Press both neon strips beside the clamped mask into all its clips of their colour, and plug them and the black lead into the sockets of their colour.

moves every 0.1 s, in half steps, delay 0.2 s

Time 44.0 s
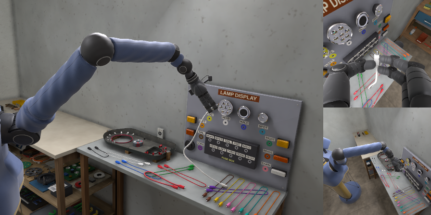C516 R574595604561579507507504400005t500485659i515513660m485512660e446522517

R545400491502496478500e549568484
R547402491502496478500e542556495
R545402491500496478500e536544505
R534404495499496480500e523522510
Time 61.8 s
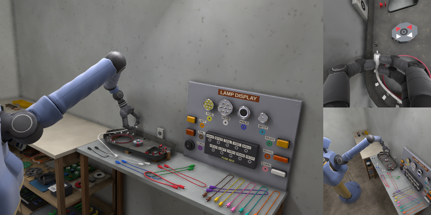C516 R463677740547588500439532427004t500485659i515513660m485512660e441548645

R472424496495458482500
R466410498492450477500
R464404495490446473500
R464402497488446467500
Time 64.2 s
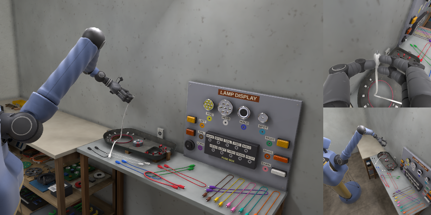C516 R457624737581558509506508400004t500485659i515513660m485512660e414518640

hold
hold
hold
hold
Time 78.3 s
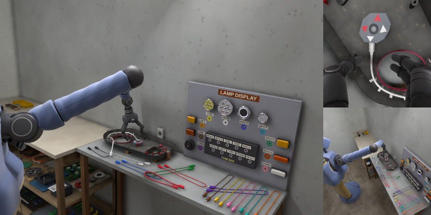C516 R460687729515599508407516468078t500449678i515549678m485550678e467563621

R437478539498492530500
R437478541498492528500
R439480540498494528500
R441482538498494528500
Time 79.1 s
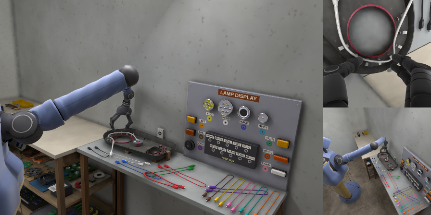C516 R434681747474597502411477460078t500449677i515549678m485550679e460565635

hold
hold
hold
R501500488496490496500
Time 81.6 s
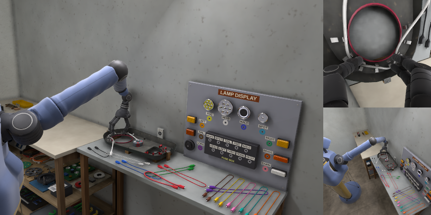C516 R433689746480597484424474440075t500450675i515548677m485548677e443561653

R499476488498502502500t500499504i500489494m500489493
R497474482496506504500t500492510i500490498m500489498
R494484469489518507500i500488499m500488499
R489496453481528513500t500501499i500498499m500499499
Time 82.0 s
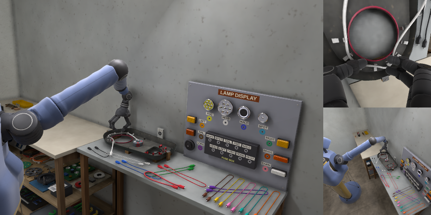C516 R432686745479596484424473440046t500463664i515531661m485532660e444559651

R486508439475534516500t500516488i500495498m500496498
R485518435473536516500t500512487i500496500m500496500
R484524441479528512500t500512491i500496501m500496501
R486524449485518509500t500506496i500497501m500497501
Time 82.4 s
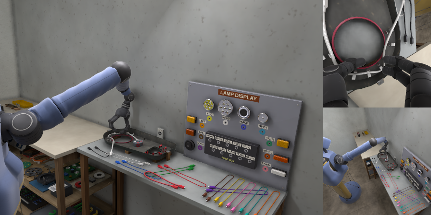C516 R430685735468592477418461459040t500462668i515523659m485524659e449563647

R489516463492510505500t500506499
R494510477496504504500t500504500m500498500
R495502490498502502500t500505500
Rt500505500
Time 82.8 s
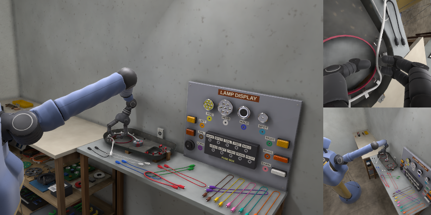C516 R427690725457586473416451478023t500474658i515519660m485520660e457570642

Rt500505498i500496499m500496499
Rt500509495i500492496m500492496
Rt500501500i500499500m500499500
Ri500503502m500503502
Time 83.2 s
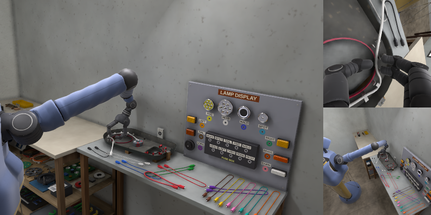C516 R427691724456586472416450479016t500479658i515518660m485518660e458571641

R498500496500498500500
R496504496498496498500i500503501m500503501
R494510496496494498500
R490514495494492498500
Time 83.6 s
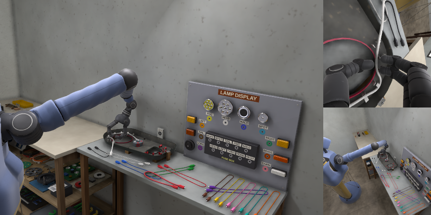C516 R427691724456586472416450478014t500481658i515517660m485517660e458571642

R490516493494492498500
R492512493496494498500
R496506494498496498500
hold
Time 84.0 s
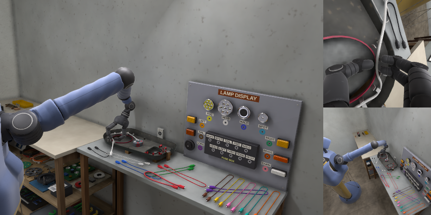C516 R426695723459585466416451476015t500480658i515518660m485518660e453570648

hold
R498496498500500500500
hold
hold
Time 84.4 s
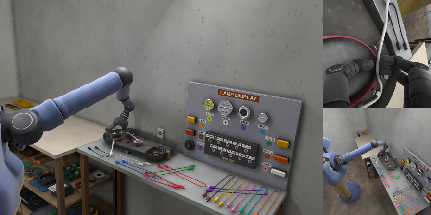C516 R426696723461585465416451475016t500480658i515519660m485518660e451569649

Rt500506500i500495500m500495500
hold
Ri500500499m500495500
Rt500503500i500501499m500495500
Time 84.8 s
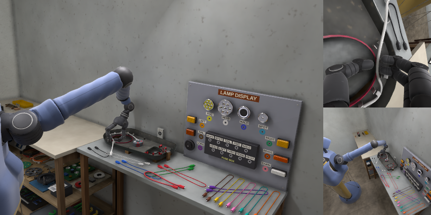C516 R425696723461585465417451475014t500481658i515518660m485518660e451569649

R500498498t500503500m500495500
Rm500495500
Rt500504500m500494499
Rt500504500m500499499
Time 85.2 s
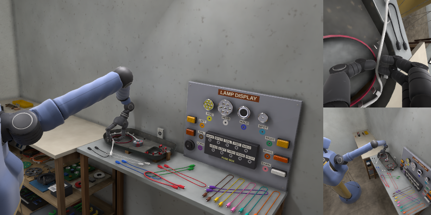C516 R425696723461585465417451475007t500486659i515519660m485513661e451569650

Rt500505500
Rt500501498i500498499m500497498
Rt500502497i500497499m500494497
Rt500502497
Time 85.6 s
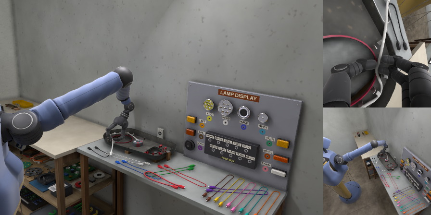C516 R426696723461585465417451475005t500488660i515519660m485513661e451569650

Ri500496499
Ri500497499
hold
hold
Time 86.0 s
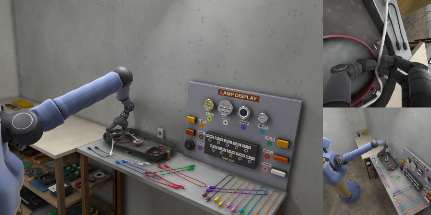C516 R425696723461585465417451475004t500488658i515518660m485511660e451569649

Rt500503498m500495498
Rt500504498i500496499m500494498
Ri500496498
Rt500505497m500494497
hold
R498496498
R496494498
R494488496502502500500i500496498e506512500
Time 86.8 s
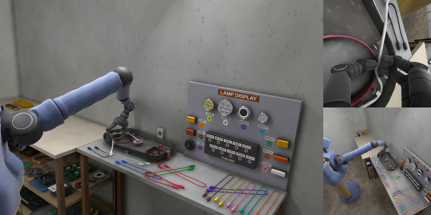C516 R425696723461585465417451475003t500489658i515518660m485511660e451569650

R494482494502504500500t500503498m500495498
R495478492502506502500t500502499i500499500m500496499
R493476491502506502500t500501499
R490476493502504500500
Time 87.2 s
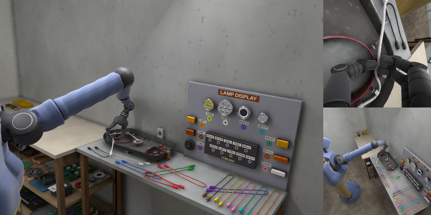C516 R425694722460585466416451476002t500489658i515516659m485511660e453570647

R486472495504504502500
R482472497506504502500
R480470499508504503500
R482474501508504503500
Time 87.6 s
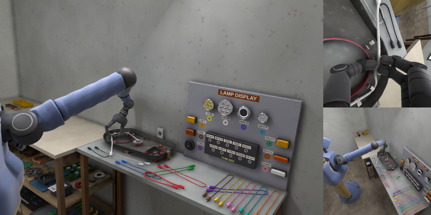C516 R423690722458585469416451478003t500488658i515516659m485510661e457569642

R486480501506502502500
R490488499
hold
hold
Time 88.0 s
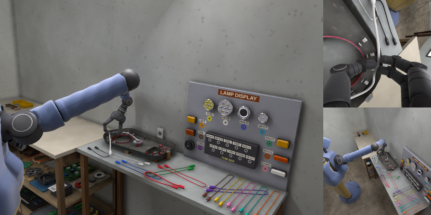C516 R420685722456586474416450477003t500488658i515516659m485510661e461570636

hold
R498496498502500500500
hold
R498500498498504504500
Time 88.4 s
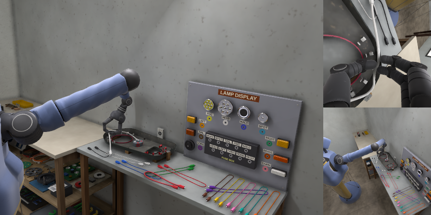C516 R419684723456586475416450477003t500488658i515516659m485510661e462570636

R496504498493508510500
R494510498487514513500
R494512498485518517500
R496510498487516515500
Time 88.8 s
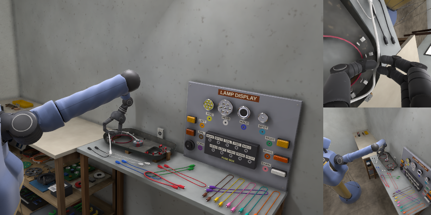C516 R418685723452584475418447480003t500488658i515516659m485510661e462572636

R498508496491510511500t500503499
R496502496496506506500
hold
R496494498500500500500
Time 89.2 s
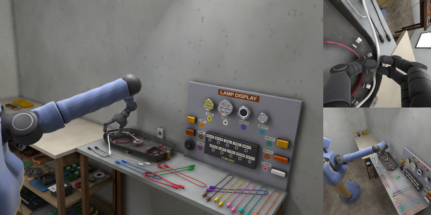C516 R418688723441576472422437495003t500488658i515516659m485510661e463578638

hold
hold
hold
hold
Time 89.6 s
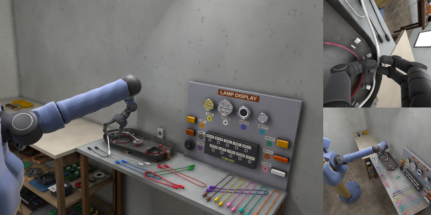C516 R417688723440575472423437496002t500488659i515516659m485510661e464578638

hold
R494496498500502498500
R490494495502504496500
R484494493503508492500
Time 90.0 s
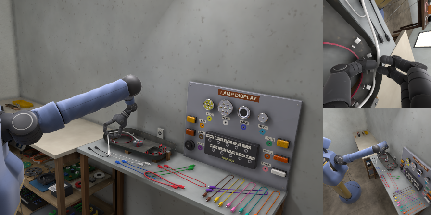C516 R417688723440575472423437496002t500488659i515516659m485510661e464578638

R478494492505512490500
R476494494505514490500
R477494492505516490500
R475494492507516488500
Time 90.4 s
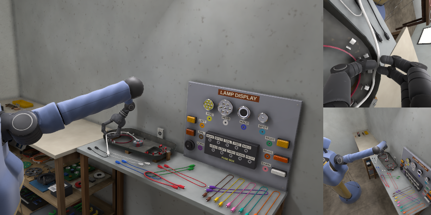C516 R414688722442579477419441499002t500488659i515516659m485510661e468581632

R479498490507516486500
R483500489505514488500
R485502489503512490500
R489502491503508492500
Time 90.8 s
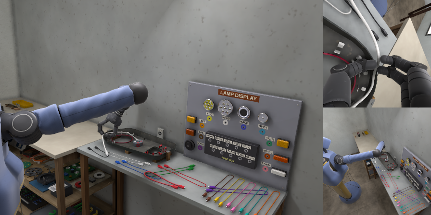C516 R410688721448584487415448507002t500488659i515516659m485510661e474586624

R492500495502504496500
R496498496502502498500
hold
hold
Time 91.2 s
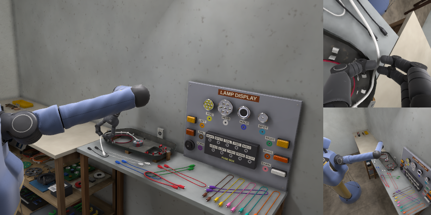C516 R407689720452587492413453511002t500488659i515516659m485510661e476588621

hold
hold
R502496498500496504500
R510496501497490508500
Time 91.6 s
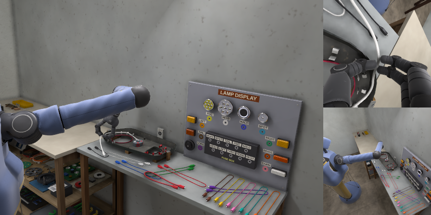C516 R408689720452588493412453512002t500488659i515516659m485510661e477588620

R522496502497482512500
R528496502497476518500
R528496500496472522500e464480555
R526498498497470520500t500503498
